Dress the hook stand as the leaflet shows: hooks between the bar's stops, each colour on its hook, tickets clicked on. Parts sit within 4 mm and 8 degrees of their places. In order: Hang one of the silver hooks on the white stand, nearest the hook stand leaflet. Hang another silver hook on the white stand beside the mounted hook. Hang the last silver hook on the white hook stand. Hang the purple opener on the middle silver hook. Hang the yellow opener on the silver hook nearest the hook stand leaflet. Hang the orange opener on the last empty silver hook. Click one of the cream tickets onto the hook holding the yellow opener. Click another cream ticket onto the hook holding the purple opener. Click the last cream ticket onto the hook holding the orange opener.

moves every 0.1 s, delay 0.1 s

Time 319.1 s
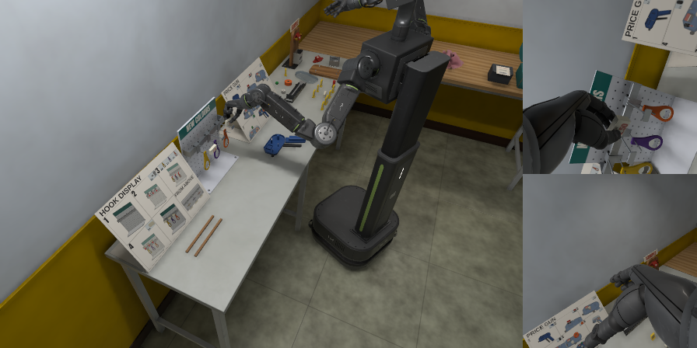C545 R583650676421554471470507595081t513490603i518589604m503590605r489590602l476588586e685637709 L465717551462589475576515437007t513470604i520450606m505450605r492464548l482465543e561709519

L486513474500484496500t500493498
L491510481500488497500t500494498i499504499m500503499
L496506488i499503499r500501501
Ll500500501
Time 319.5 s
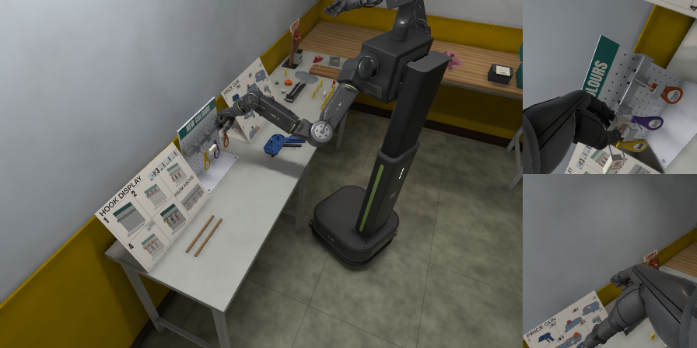C545 R583650676421554471470507595081t513490603i518589604m503590605r489590602l476588586e685637709 L460721542471591470587511451008t513470604i520450606m505450605r492464547l482465543e558708520

hold
Li500503499
Lr500500501
hold
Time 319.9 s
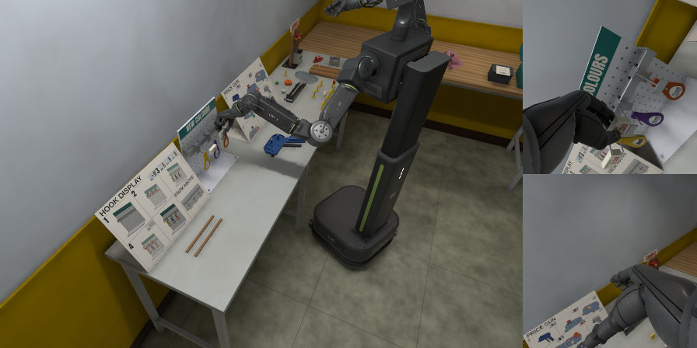C545 R583650676421554471470507595081t513490603i518589604m503590605r489590602l476588586e685637709 L460722541472591469587511452008t513470604i520450606m505450605r492465548l482465544e558708520

hold
hold
L502499501
hold
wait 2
